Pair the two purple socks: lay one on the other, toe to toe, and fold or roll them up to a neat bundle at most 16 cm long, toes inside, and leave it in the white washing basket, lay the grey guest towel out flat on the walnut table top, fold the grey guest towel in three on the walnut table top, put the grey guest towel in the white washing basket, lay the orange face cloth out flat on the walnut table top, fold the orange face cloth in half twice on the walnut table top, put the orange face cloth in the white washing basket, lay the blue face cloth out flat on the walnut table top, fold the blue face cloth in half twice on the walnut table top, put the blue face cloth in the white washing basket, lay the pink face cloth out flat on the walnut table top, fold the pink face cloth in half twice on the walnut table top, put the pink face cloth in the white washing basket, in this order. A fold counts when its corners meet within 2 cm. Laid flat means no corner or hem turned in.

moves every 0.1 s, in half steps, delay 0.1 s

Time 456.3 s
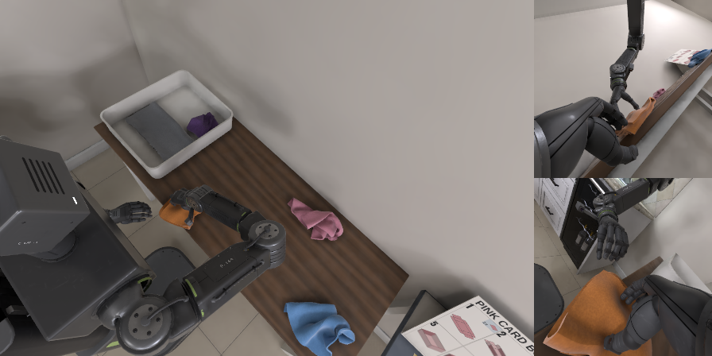C563 R453752338501600500410501544058t511503604i517574606m503573605r489570602l477570591e524673287 L422756327575563520439577484034t513483604i518436605m503435605r489435602l477434591e333695348

R491504486 L522502487t500502500m500502500r500502500
R494504488500502500500 L518502489r500501500
R496504489500502500500 L512502491
L506500495
hold
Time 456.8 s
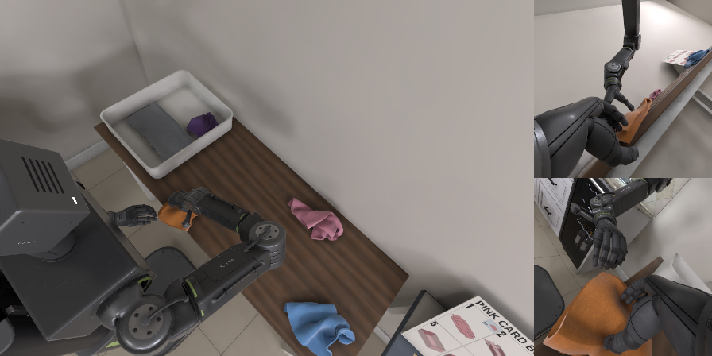C563 R452752336501600500411501546058t511503604i517574606m503573605r489570602l477570591e524674286 L426757325574564519438577485034t513484604i518437605m503437605r489437602l477435591e334697347

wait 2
L501498498
L504498498
L507496500
L510494503i500501500r500501500l500501500
L513492502500500497500
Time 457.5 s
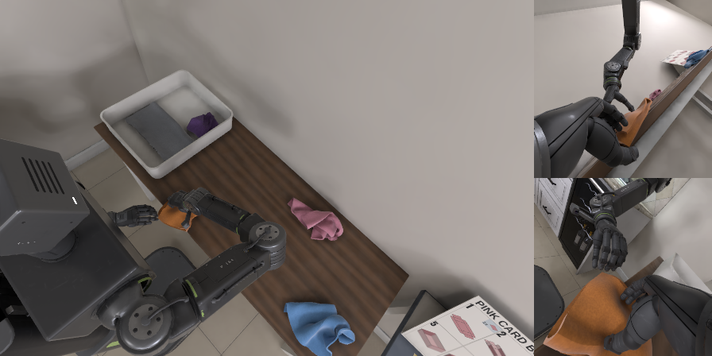C563 R452752336501600500411501546058t511503604i517574606m503573605r489570602l477570591e524674286 L427757326574564519438577485034t513484604i518438605m503437605r489437602l477435591e335697347

L513492502
L514492501501500496500t500495500i500503500m500501500
L515494504t500498500i500501500m500502500r500501500l500501500
L515494504501500496500t500496500i500502500m500501500
L515494504502500494500t499500500i500501500m500502500r500502500l500502500
